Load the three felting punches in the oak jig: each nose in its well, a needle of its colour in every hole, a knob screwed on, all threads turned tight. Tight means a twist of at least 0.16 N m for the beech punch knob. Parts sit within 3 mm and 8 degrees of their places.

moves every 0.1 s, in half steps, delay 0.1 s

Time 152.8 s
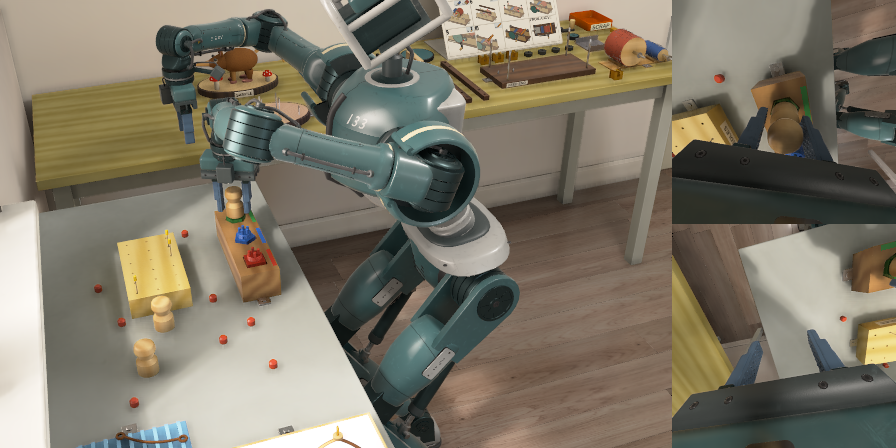C531 R414699672500600500533500406063e458659731 L445719625500600500599500484044e465642555

L500500500500500500460
L500500500500500500463
L500500500500508500500
L500502500500546500500
L500504500500586500500e495518494
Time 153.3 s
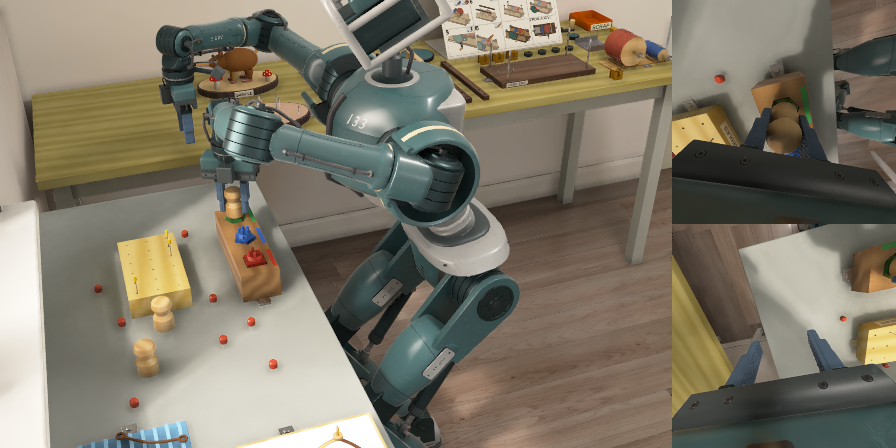C531 R414699672500600500533500406063e458659731 L445719625500600500596500471036e465643555

L500504500500606500500
L500504500499610498500
L502504499499610498500e495520497
L502504499500612500500
L502504499500612500500
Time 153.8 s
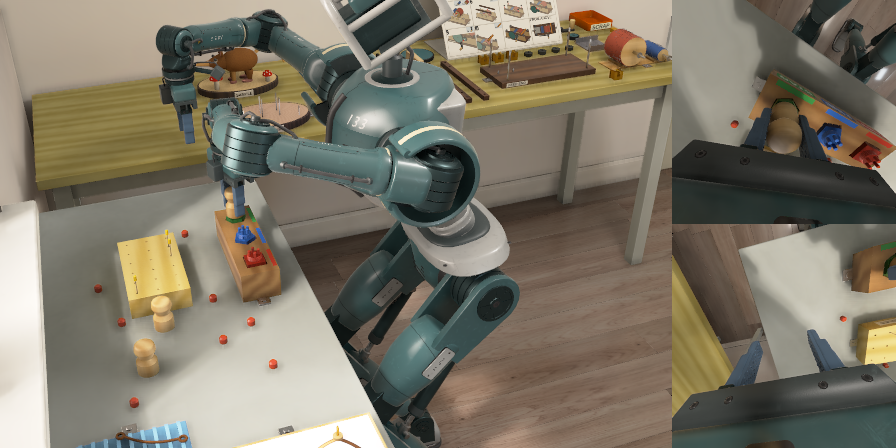C531 R414699672500600500533500405063e458659731 L444719625500600501539501408036e464648553

L500504497497610500500e496518498
L500504497497610500500
L500504497497610500500
L502504496500610500500e497512497
L502504496500612500500
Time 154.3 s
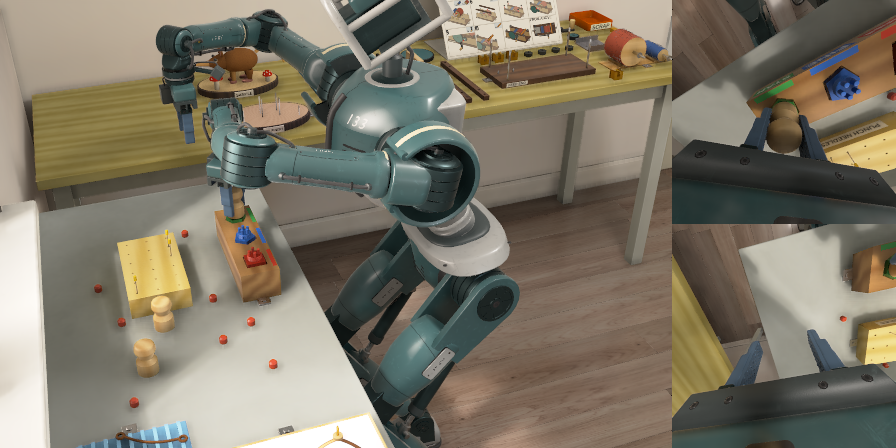C531 R414699672500600500533500406063e458659731 L445719625500600501443500418036e463653552

L501504494497612500500
L499506496497610500500e498510501
L499506496498612501500
L499506496498610501500
L499506496498612501500
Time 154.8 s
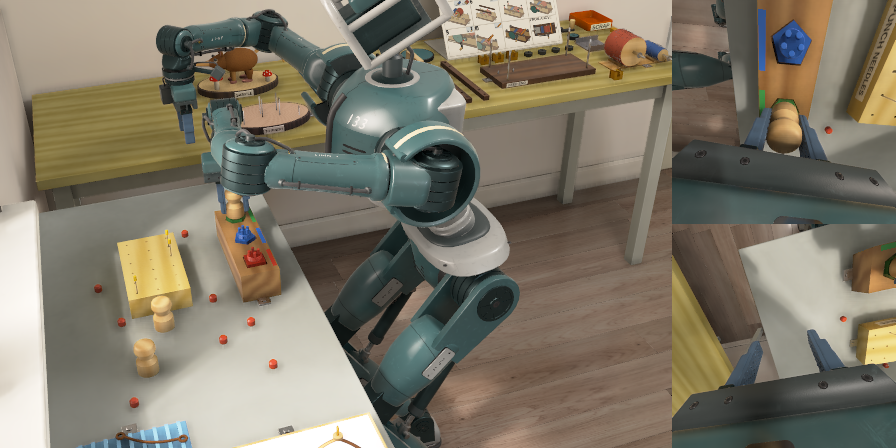C531 R414699672500600500533500406063e458659731 L445719625500600501400500504036e462656551

L499506496498612501500e499510498
L499506496498610501500
L499506496498610501500
L497506497498610501500e498508501
L497506497500612500500
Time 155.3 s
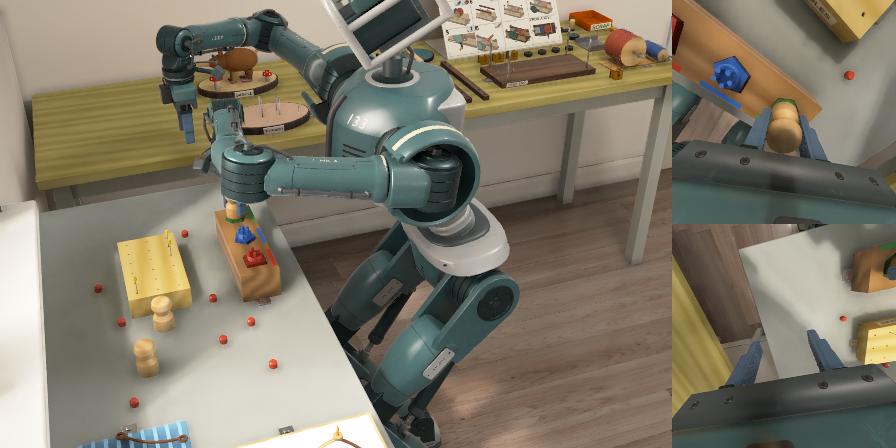C531 R414699672500600500533500406063e458659731 L445719625500600500458500591036e462659551

L497506497500612500500
L497506497500612500500e500506497
L497506497500612500500
L497506497500612500500
L497506497500612500500
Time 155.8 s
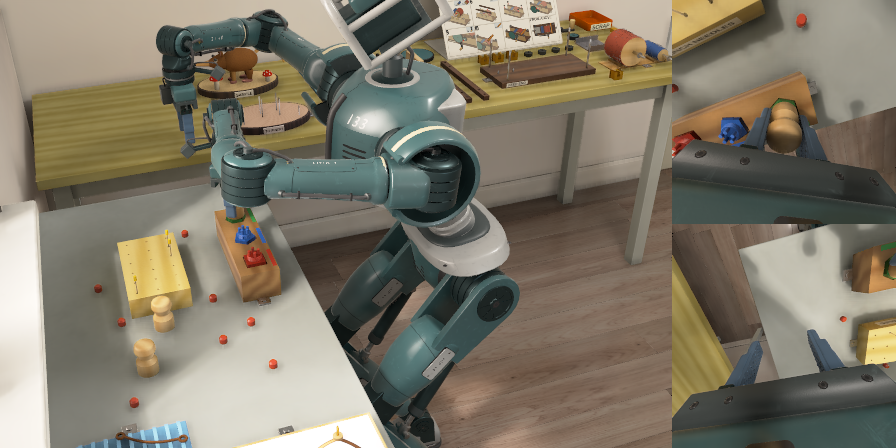C531 R414699672500600500533500406063e458659731 L445719625500600500555500584036e462661551

L499506498500602500510e500502500
L499506498498566501500
L499506498498526501500
hold
hold
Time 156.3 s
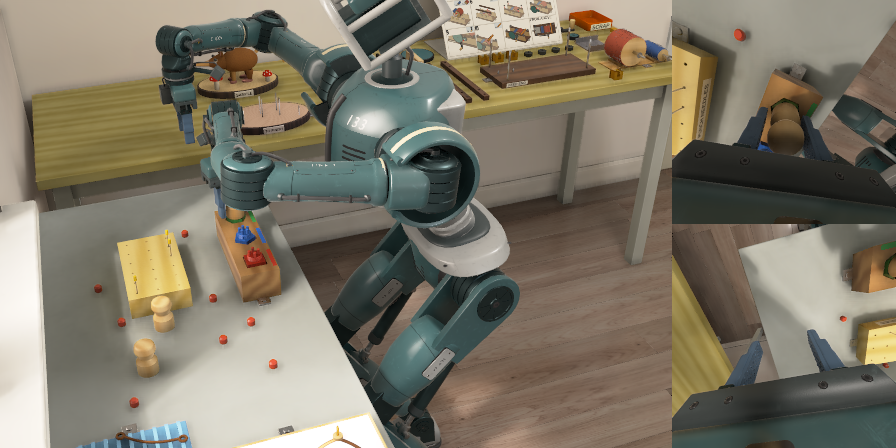C531 R414699672500600500533500406063e458659731 L445720625500600500588500548046e462661551

hold
L500500500500456500500
L500498500500410500500
L500498500500392500500
L498500501500390500500e502490499
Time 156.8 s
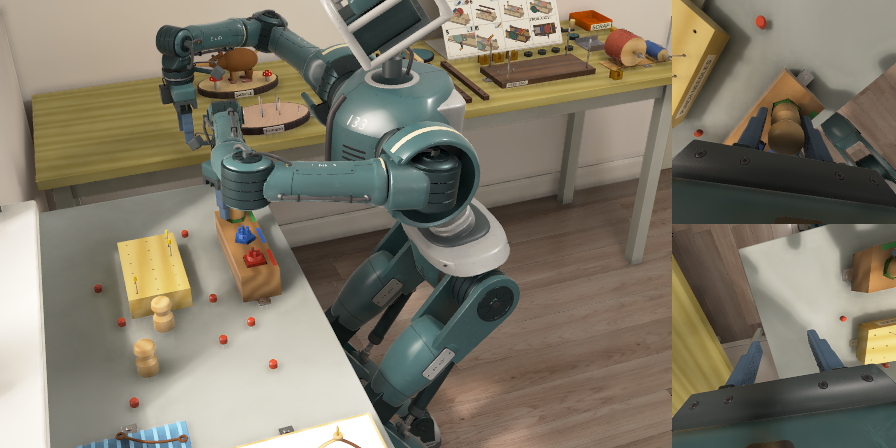C531 R414699672500600500533500406063e458659731 L445720625500600500545500589046e462661551

L500500500500388500500
L501500502500388500500
L500500500500390500500
L500500500500390500500e500494500
L500500500500390500500
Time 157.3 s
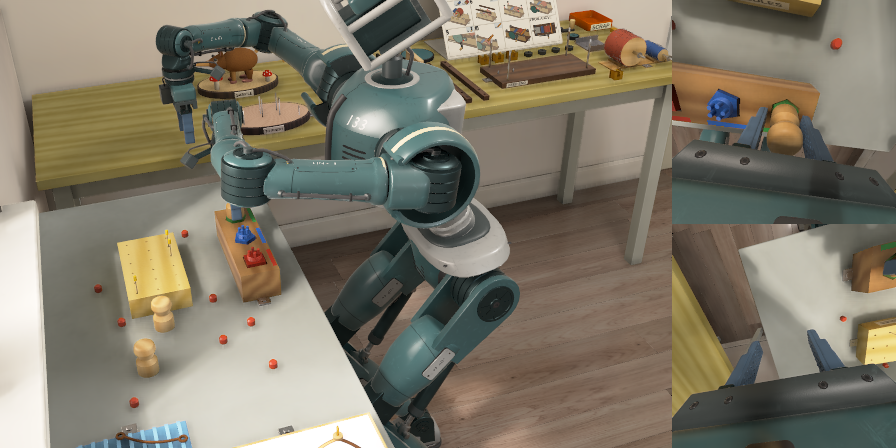C531 R414699672500600500533500406063e458659731 L445720625500600500457500590046e462659551

L500502500500392500500e501486502
L500502500500390500500
L500498500500388500500
L500500500500390500500
L500500500500390500500e501490502
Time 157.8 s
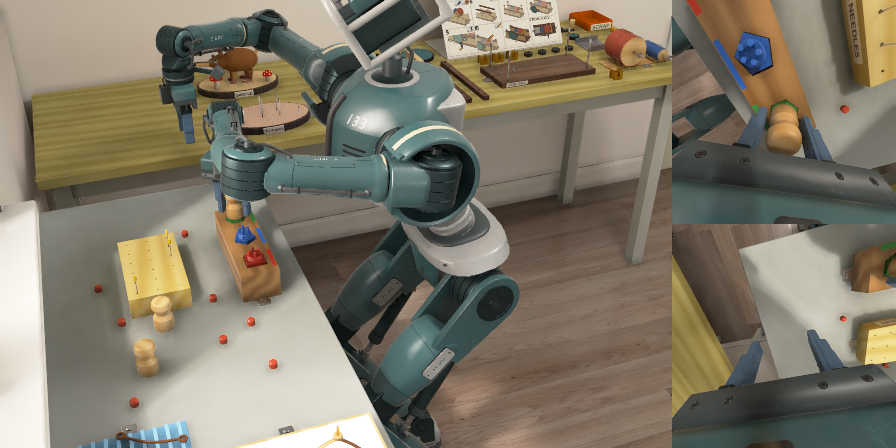C531 R414699672500600500533500406063e458659731 L445720625500600500401500513046e462657551

L500500500500390500500
L500500500500390500500e503482503
L500500500500390500500
L500500500500390500500
L500500500500390500500
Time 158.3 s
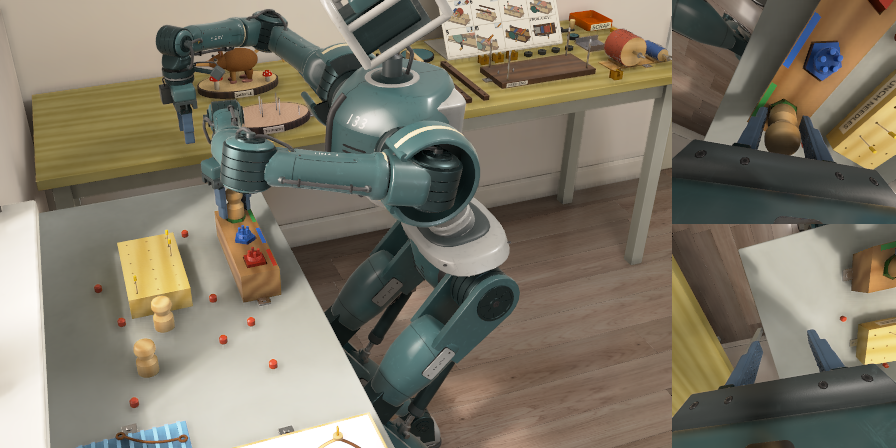C531 R414699672500600500533500406063e458659731 L445720625500600500435500424046e463653552

L500500500500388500500e503486503
L500500500500388500500
L500500500500390500500e504480505
L500500500502390499500
L500498500500390500500
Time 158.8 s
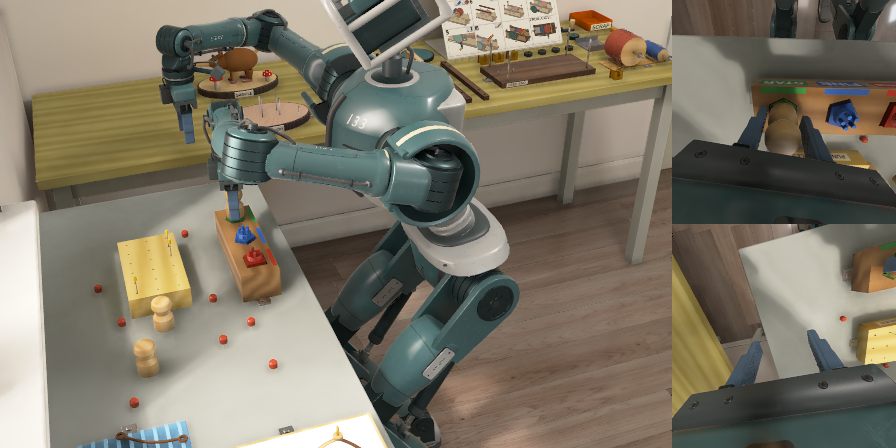C531 R414699672500600500533500406063e458659731 L445720625500600500530500405046e463649553

L500500500500390500500e505480506
L500500500500390500500
L500498500500392500500
L500500500500396500500e506478508
L501500502500434500500
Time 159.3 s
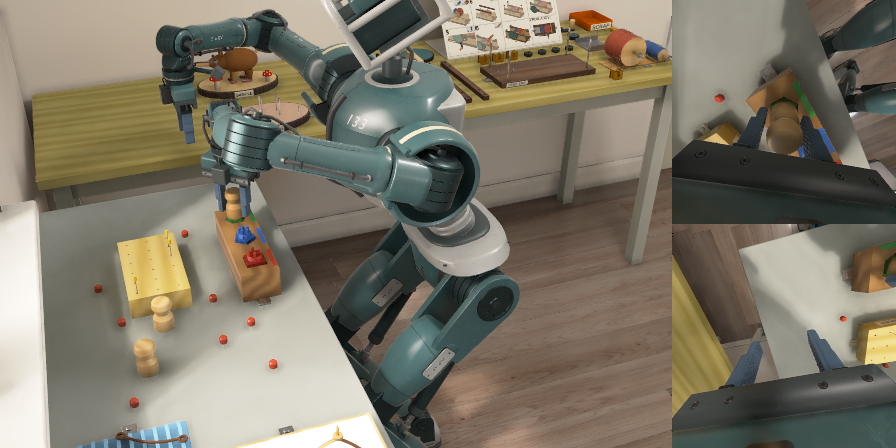C531 R414699672500600500533500406063e458659731 L445720625500600500598500479046e465644555

L500500500500476500500
hold
L500500500500500500460
L500500500500500500460
L500500500500500500460
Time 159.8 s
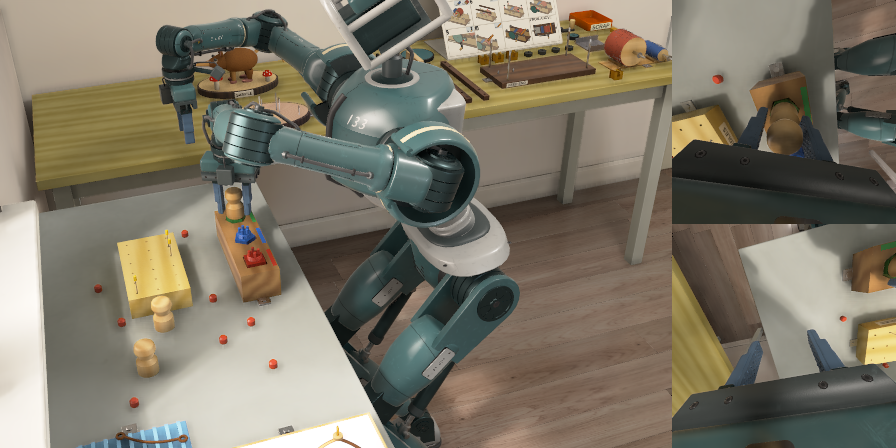C531 R414699672500600500533500406063e458659731 L445720625500600500599500483037e465643555

L500500500500500500463
L500500500500508500500
L500502500500540500500
L500502500500576500500
L500504500500594500500
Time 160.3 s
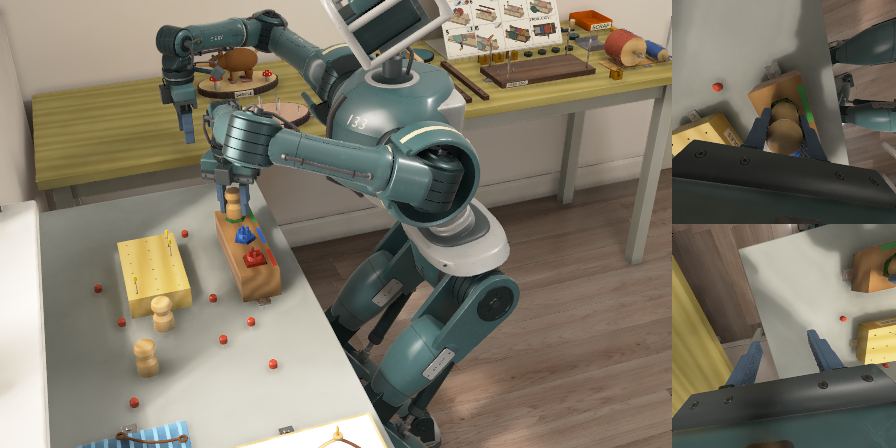C531 R414699672500600500533500406063e458659731 L445720625500600500590500457036e464646554

L500504500500596500500e496514493
L500504500500598500500
L500504500500600500500
L502504499500598500500
L502504499500598500500e497512497
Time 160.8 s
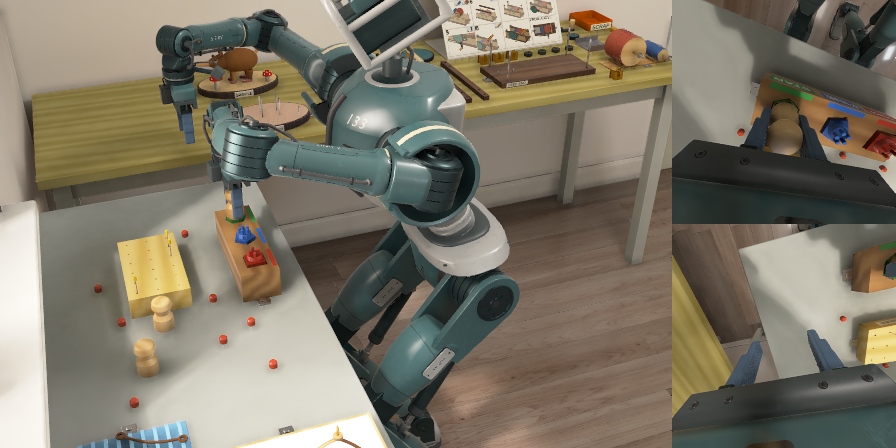C531 R414699672500600500533500406063e458659731 L445720625499600500524500403036e463650553

L502504499499600498500
L500504497499598498500
L500504497499596498500
L502504496500594500500e497512497
L502504496500582500500
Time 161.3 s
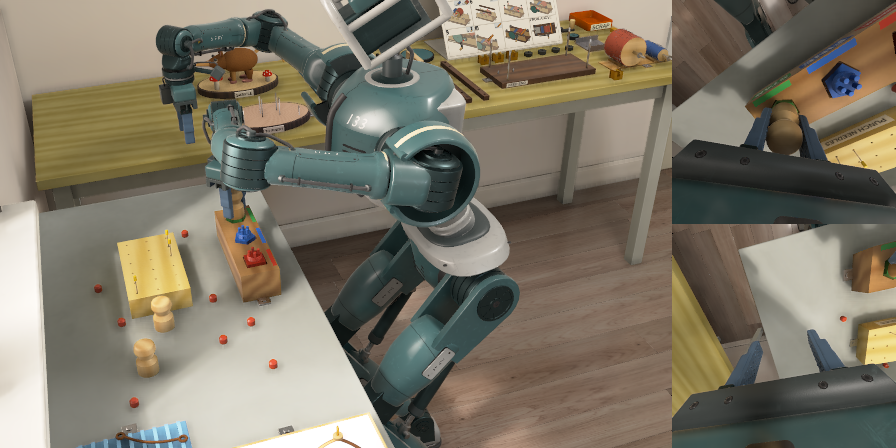C531 R414699672500600500533500405063e458659731 L445720625500600501440500420036e463654552

L502504496499568498500
L502504496497558500500
L501504494497558500500
L501504494497558500500e500502500
L499504496497554500500
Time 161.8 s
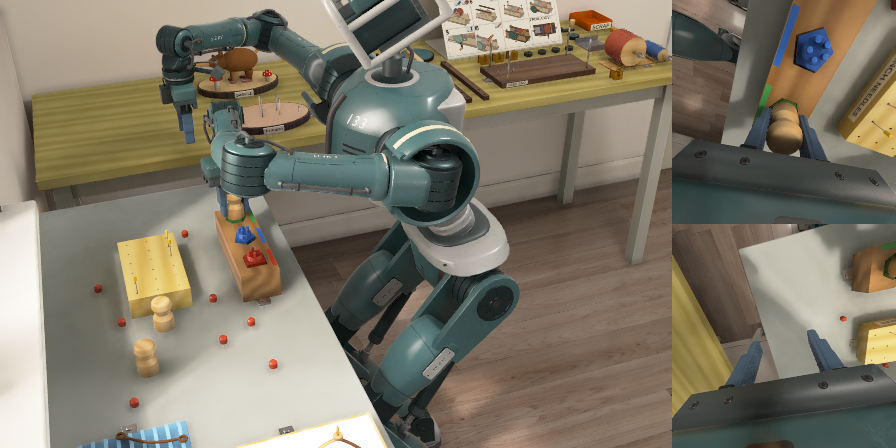C531 R414699672500600500533500406063e458659731 L445720625500600501407500464036e462656551

L499504496497536500500
hold
L499504498
hold
L499504498500504500500
L499504498500520500500
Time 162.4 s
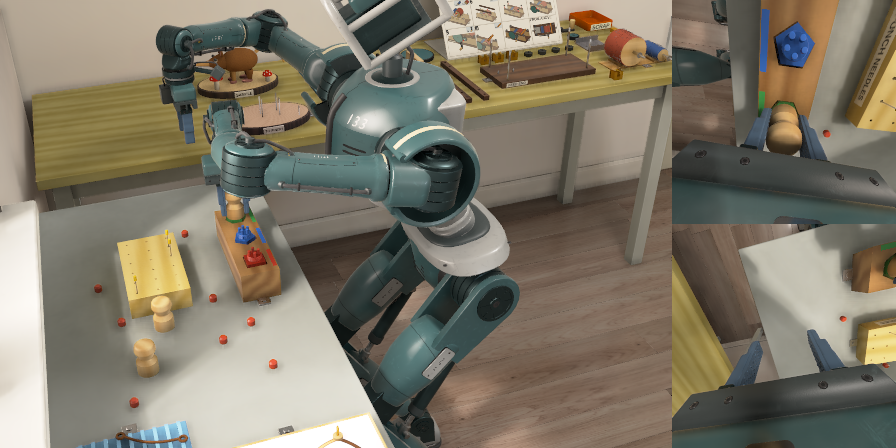C531 R414699672500600500533500406063e458659731 L445720625500600500402500479036e462656551

L499504498500534500500
L499504498500528500500
hold
hold
L500504500498502501524
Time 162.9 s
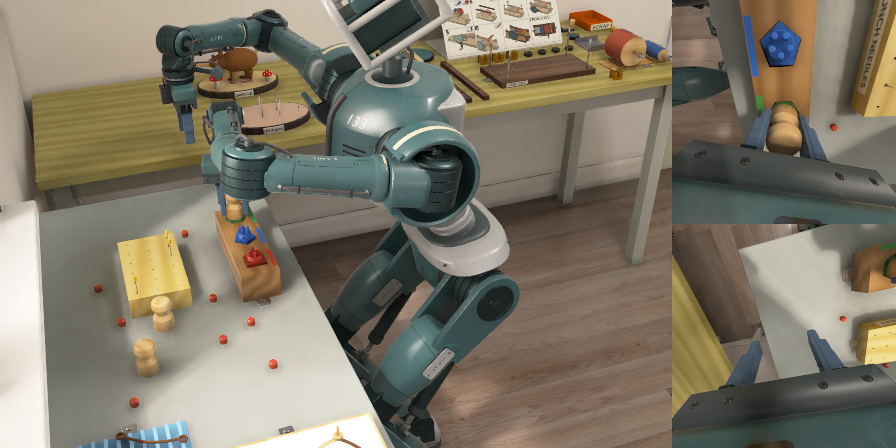C531 R414699672500600500533500406063e458659731 L445721625500600500400500496036e462657551

hold
L500502500
hold
hold
hold
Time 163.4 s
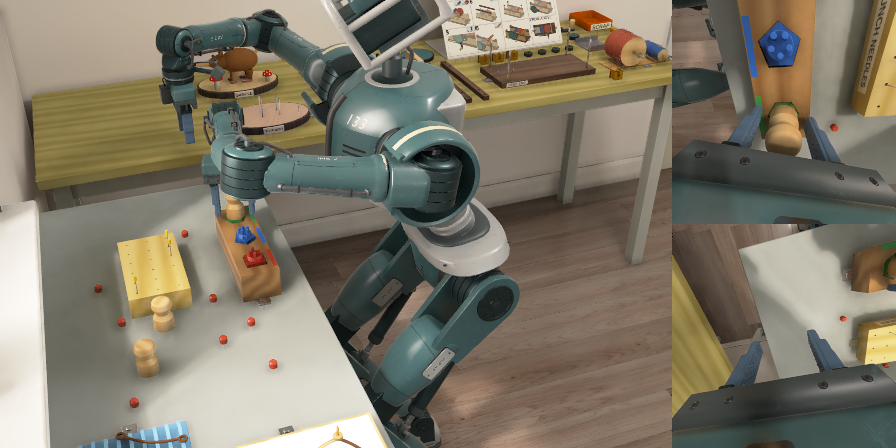C531 R414699672500600500533500406063e458659731 L445721625500600500400500497060e462657551

L500500500500494500500
L500500500500462500500
L500500500500430500500e501490502
L498500501500412500500
L500500500500410500500
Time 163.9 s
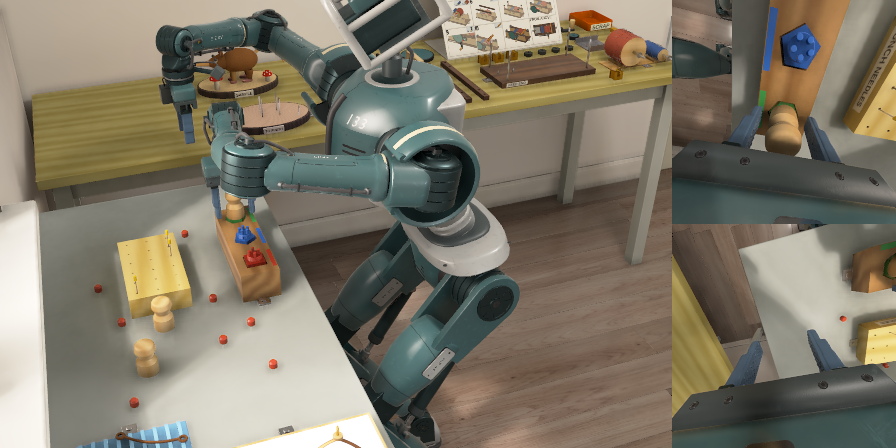C531 R414699672500600500533500406063e458659731 L445721625500600500410500457060e462655552

L500500500500408500500e501490502
L500500500500414500500
L500500500500446500500
hold
hold
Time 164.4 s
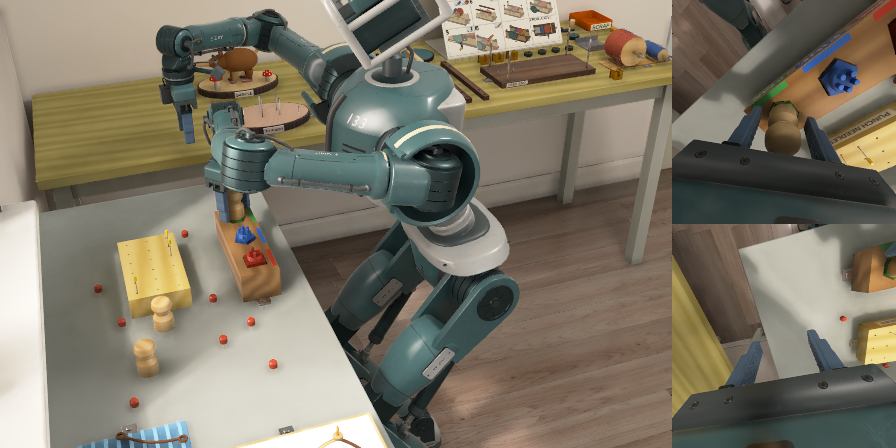C531 R414699672500600500533500406063e458659731 L445721625500600500448500415060e462654552

L500500500500500500500
hold
L500498500500500500504
L500484500
L500466500e505480496
L497438497e509462495
L495420488
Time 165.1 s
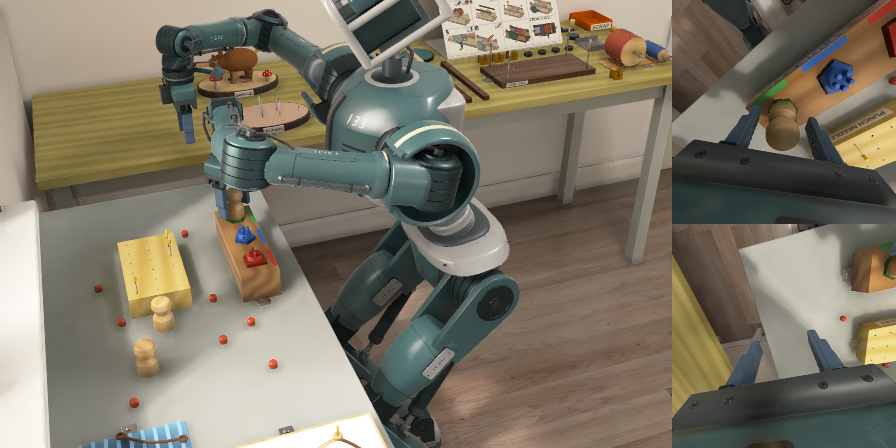C531 R414699672500600500533500406063e458659731 L445716625500600500448500415064e463650552

L485430460500504500500
L473456429502508499500
L463480408502510499500
L462496404500510500500
L460500401498510501500e521502431
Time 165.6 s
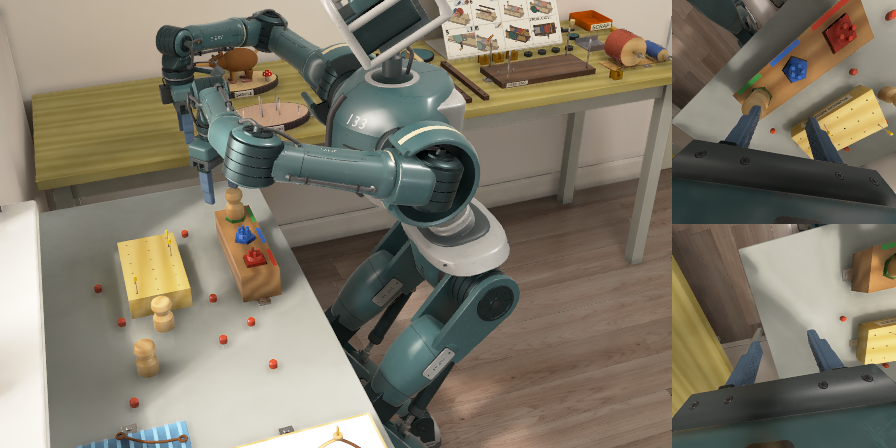C531 R414699672500600500533500406063e458659731 L438703609500600501443501418064e467647536

L461502402500510500500
L461500402500510500500
L460500401500510500500
L460500404500510500500
L460500401497510500500
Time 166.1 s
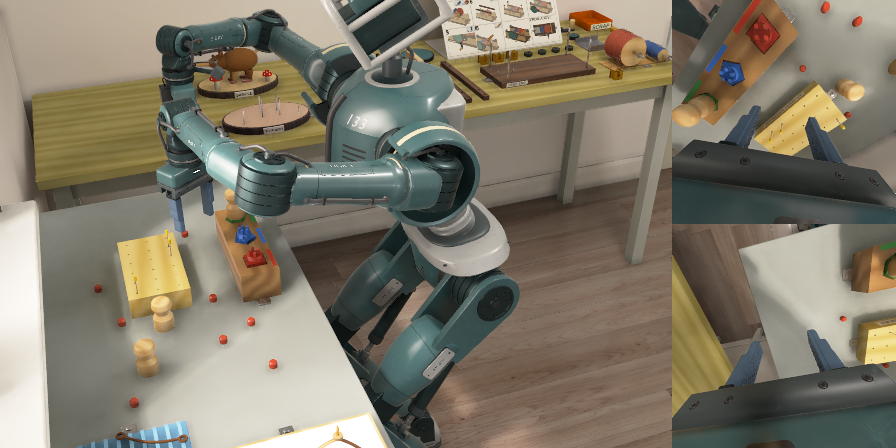C531 R414699672500600500533500406063e458659731 L428703583500600501436501423064e474650520

L461500402497510500500e524504463
L461502405500510500500e522504467
L465512417500508500500
L473528429498508501500
L483546454
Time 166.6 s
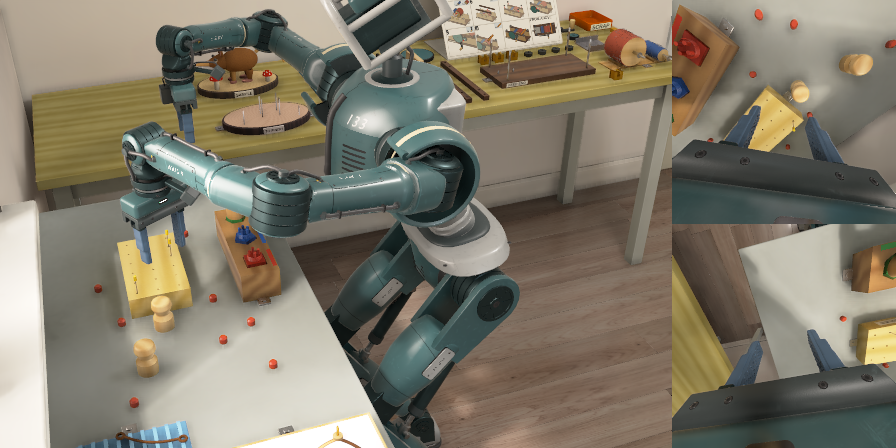C531 R414699672500600500533500406063e458659731 L418705559500600500430501429064e479653512

L491556479
L496552495500500500500
L500540500
L500522500
hold
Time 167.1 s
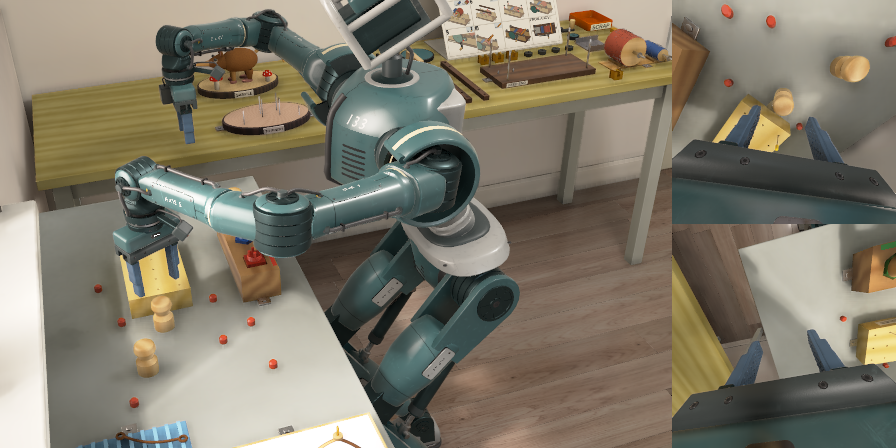C531 R414699672500600500533500406063e458659731 L417717554500600500429500430064e479659511

hold
hold
L500510503500500500492
L500526503
L500544503e497512503
L501556502
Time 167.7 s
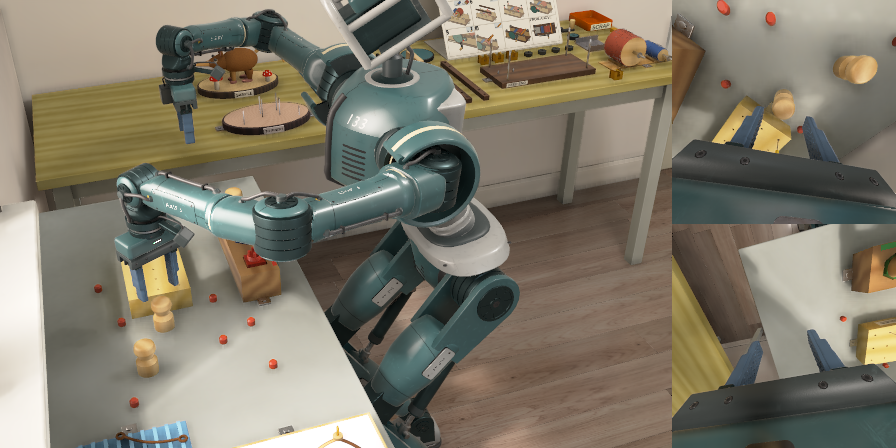C531 R414699672500600500533500406063e458659731 L416722555500600500429500430056e478661511

L501560502
L500556500
L499542498
L499526498
L500514500
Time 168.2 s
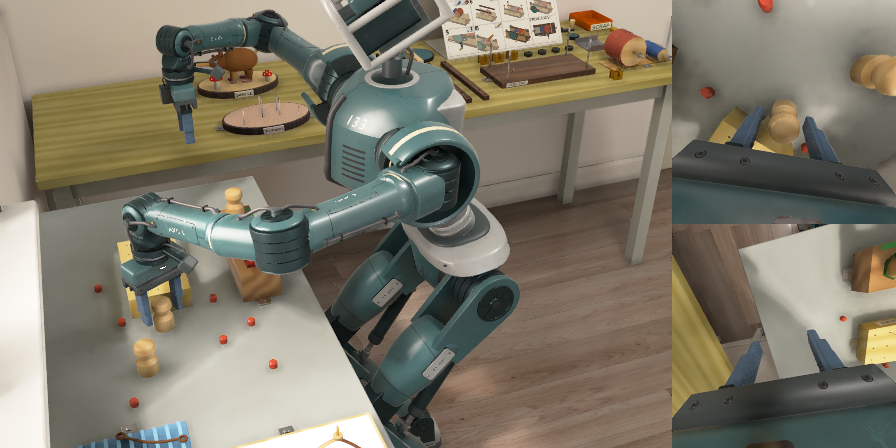C531 R414699672500600500533500406063e458659731 L416734555500600500429500430056e477667511

hold
L500500500
hold
L500498500500500500460
L500500500500500500460
L500500500500500500460
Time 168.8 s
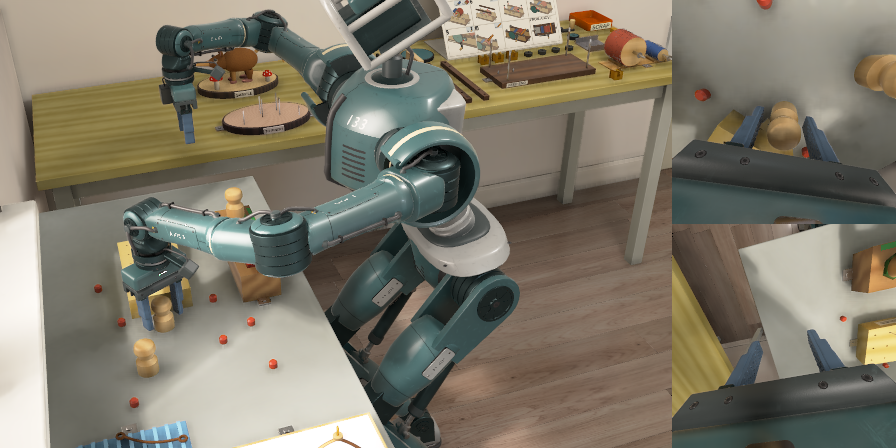C531 R414699672500600500533500406063e458659731 L417735555500600500429500430047e477667511

L500500500500500500460
L500500500500500500490
L500500500500500500490
L500500500500500500490
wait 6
L500482500
L500462500
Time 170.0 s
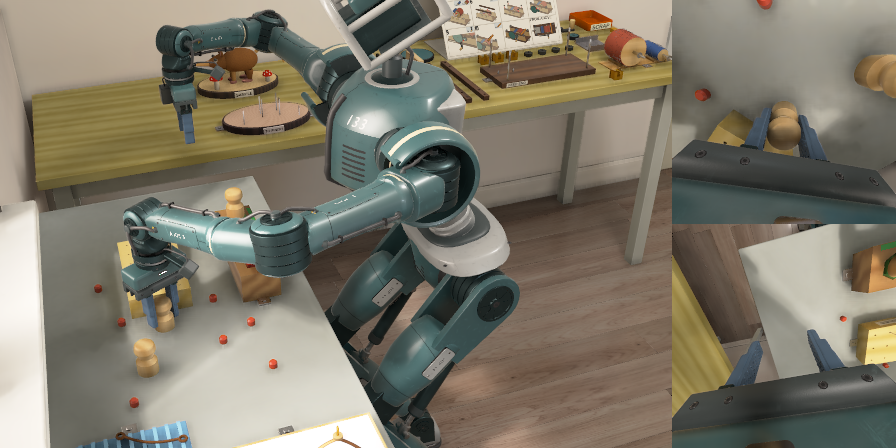C531 R414699672500600500533500406063e458659731 L417735555500600500429500430036e477667511

L500432500
L501410502e506452498
L504402505500494500500
L507412512500486500500
L515440521500476500500
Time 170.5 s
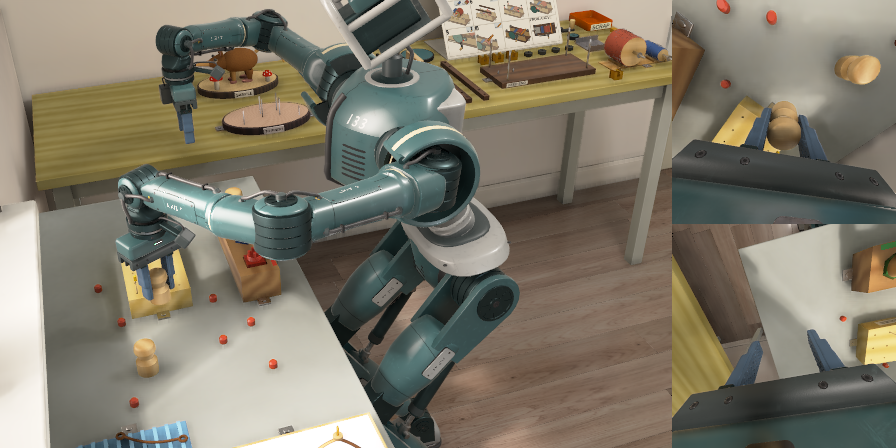C531 R414699672500600500533500406063e458659731 L417715556500600500431500428036e479656511

L520468528500468500500
L521488532500462500500
L521496532502462499500
L521502532500462497500e498488507
L523502531499462498500
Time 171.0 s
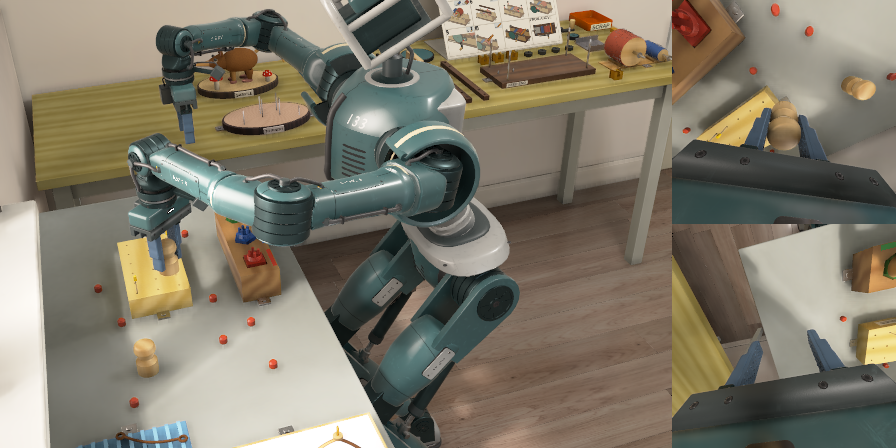C531 R414699672500600500533500406063e458659731 L423709564500600500459500409036e478652512

L521500532500462500500
L521500532500462500500
L521500529502462499500
L523500531500464500500
L521500532500462500500
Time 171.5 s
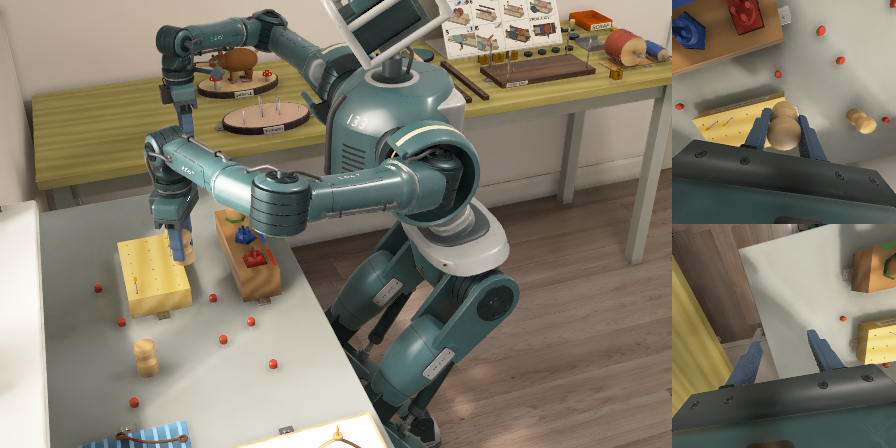C531 R414699672500600500533500406063e458659731 L428709572500600500493500400036e477651514

L521500532500462500500
L521500532500462500500
L523500531500462500500e498486510
L521500529502462499500e496484514
L520500530502462499500
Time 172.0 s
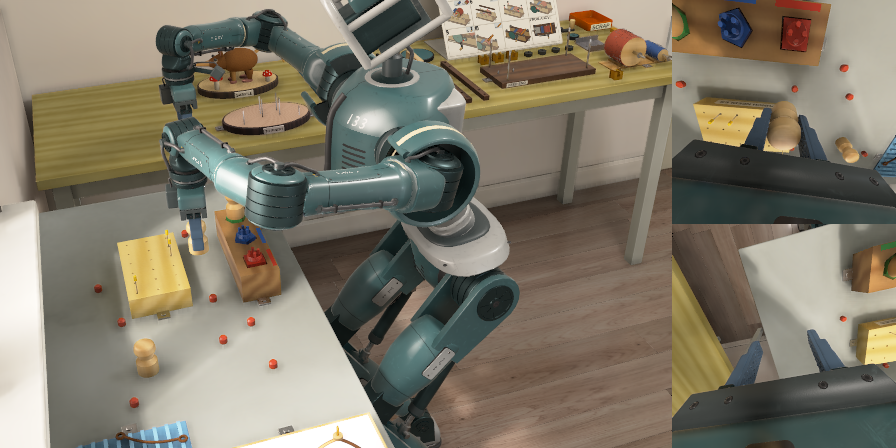C531 R414699672500600500533500406063e458659731 L434709580500600500524500403036e476648517

L521500532500462500500
L523500531500462500500
L523500531500462500500
L521500532500462500500
L521500532500462500500
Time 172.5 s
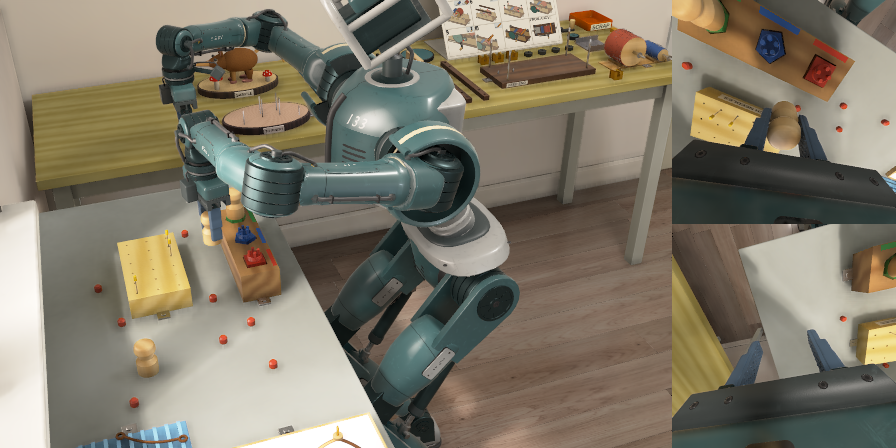C531 R414699672500600500533500406063e458659731 L440709589500600500559500419036e474645521

L521500532500462500500
L521500532500462500500
L523500531500462500500
L523500531500462500500e495484522
L521500532502462499500e496482524
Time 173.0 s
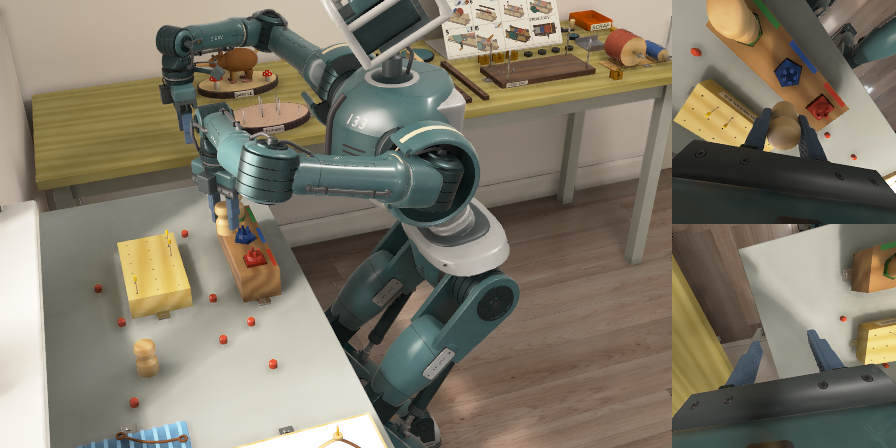C531 R414699672500600500533500406063e458659731 L446709597500600500583500444036e472642527

L521500532500462500500
L521500529500464500500
L519500526500468500500
L515500521500474500500
L507500512500484500500
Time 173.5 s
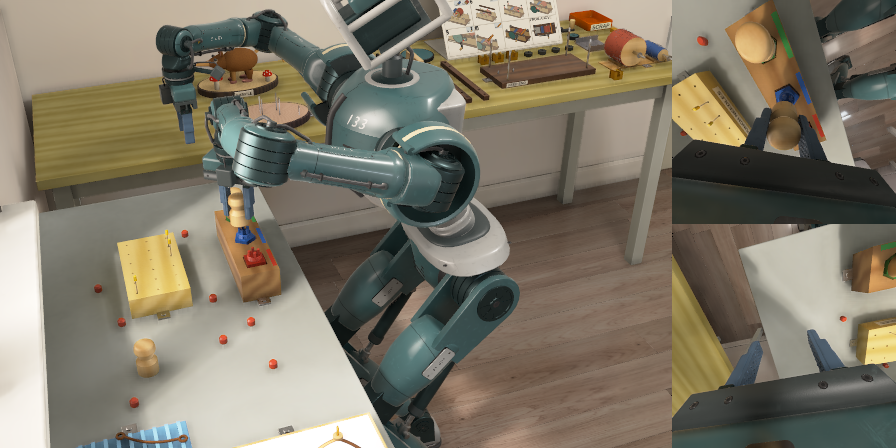C531 R414699672500600500533500406063e458659731 L451709604500600500596500471036e471639533

hold
L500500500
hold
hold
L500508500
L500518500
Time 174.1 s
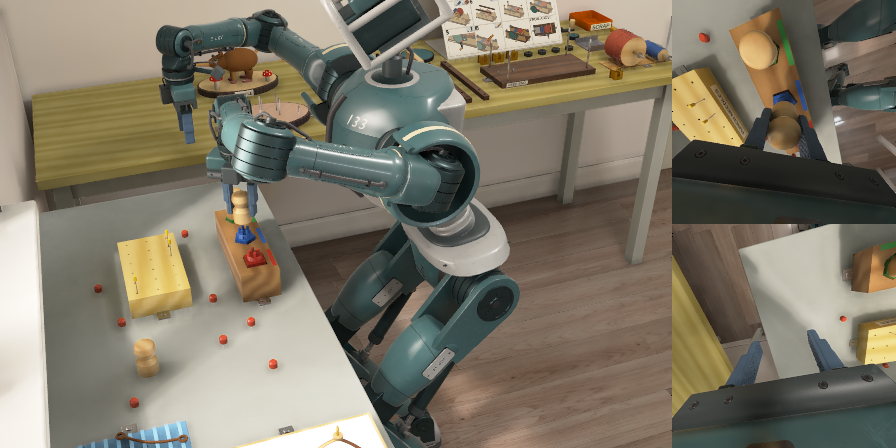C531 R414699672500600500533500406063e458659731 L451709605500600500597500474036e471639533

L500524500
L500526500
L500522500
L500518500
L499514498
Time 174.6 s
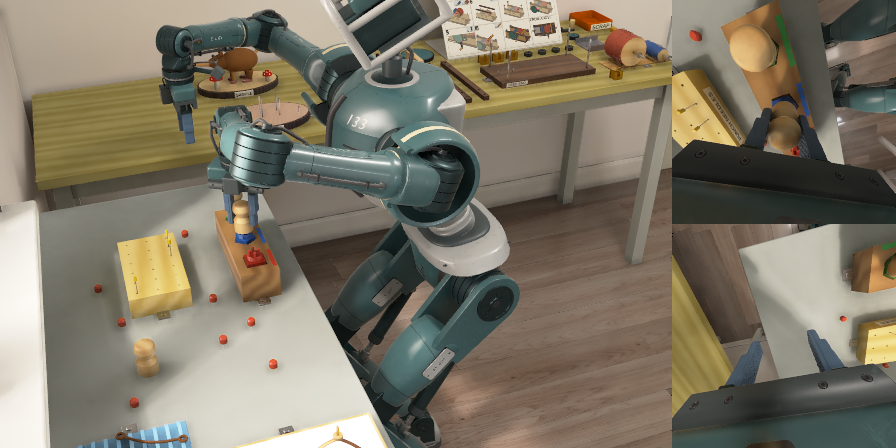C531 R414699672500600500533500406063e458659731 L451715605500600500597500474036e470642534

L500512500
L500506500
hold
hold
hold
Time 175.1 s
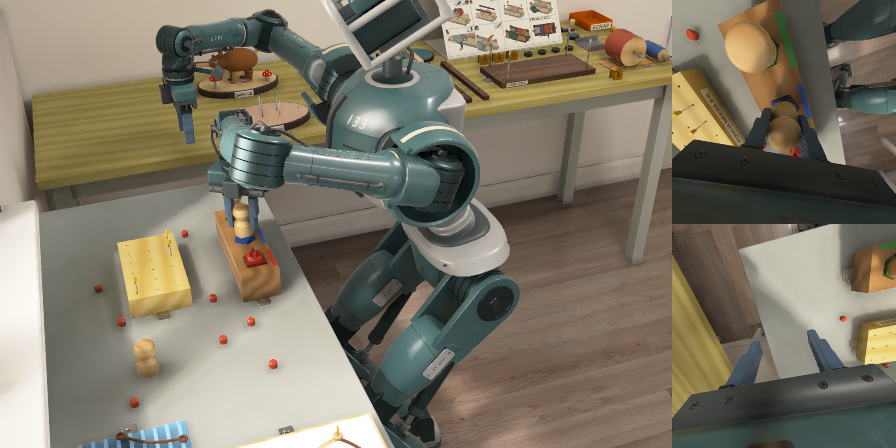C531 R414699672500600500533500406063e458659731 L451717605500600500597500474036e470643534

hold
L500504500500544500500
L500504500500588500500e496516495
L500504500500608500500
L500504500500608500500
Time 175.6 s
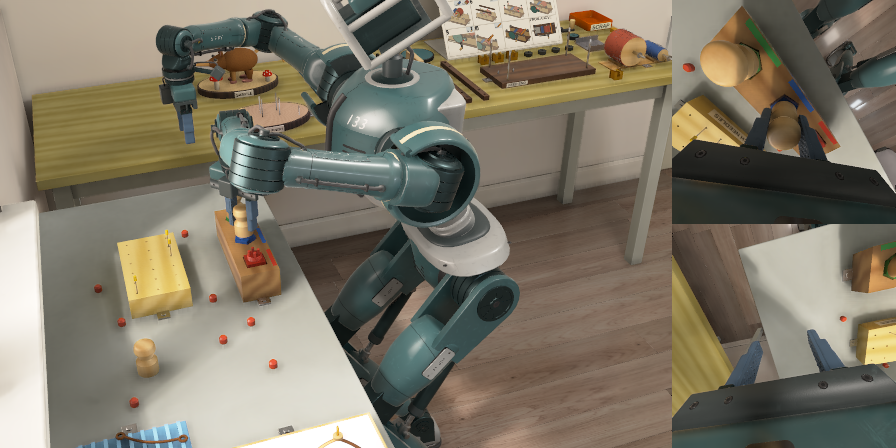C531 R414699672500600500533500406063e458659731 L451717605499600500566500425036e469645533

L500504500500610500500e495522497
L499504498500610500500
L499504498500610500500e497514497
L499504498500608500500
L500504500500610500500
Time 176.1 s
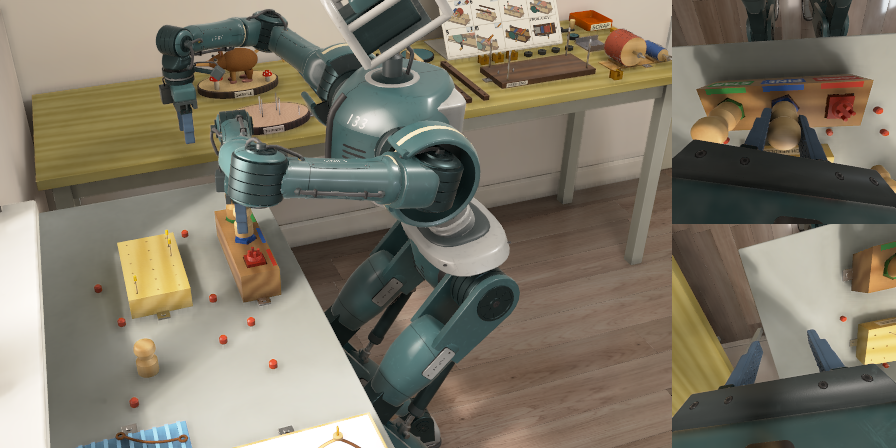C531 R414699672500600500533500406063e458659731 L451717605500600500483500401036e468650531

L499504498500610500500
L499504498500610500500e497514500
L499504498498610501500
L499504498498610501500
L499504498500610500500
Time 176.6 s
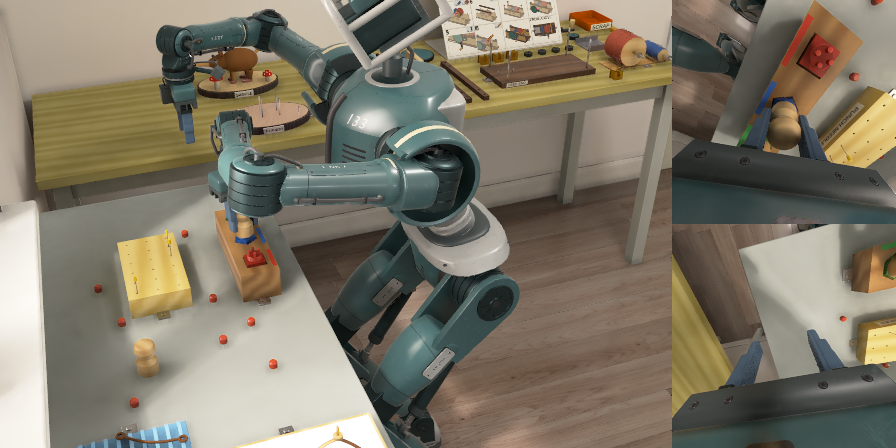C531 R414699672500600500533500406063e458659731 L451717605500600500409500459036e467654531

L499506498500608500500e499510498
L499506498500608500500
L499506498500610500500
L499506498500610500500
L499506498501610502500e500508497
